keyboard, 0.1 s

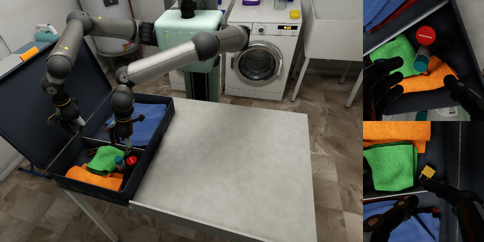R -512 653 661, -6 100 2, -93 -7 35, 52, tips 0 -16 145, 23 8 146, 0 54 146, -23 49 146. L -315 692 586, -28 96 -4, 58 14 -80, 57, tips 0 38 145, 23 -36 147, 0 -37 146, -23 -36 147. Base. Camera 853, -7 70 71, 99 10 0

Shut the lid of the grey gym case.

L> d13 r11 k1 x1
